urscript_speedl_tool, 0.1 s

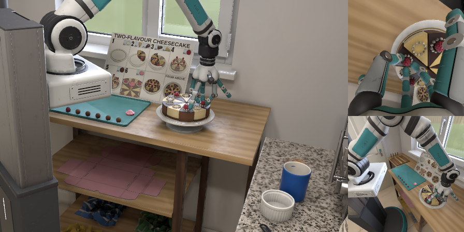R 154 603 1522, 0 100 0, -66 0 75, 24, tips 0 -20 147, 106 -35 134, 12 16 147, -12 16 147, -108 -35 134. Base. Camera 727, 2 41 91, 100 -6 0

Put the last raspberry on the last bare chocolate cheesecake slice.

speedl(in_tool([0.005, 0.004, -0.040, 0.00, 0.00, 0.00]), a=5)
rq_move(204)
set_thumb([0.000, -0.011, -0.001])
set_index([0.000, 0.000, 0.000])
set_middle([0.008, 0.013, 0.000])
set_ring([-0.007, 0.014, 0.000])
set_little([0.000, 0.000, 0.000])
set_base([0.000, 0.000, 0.00])
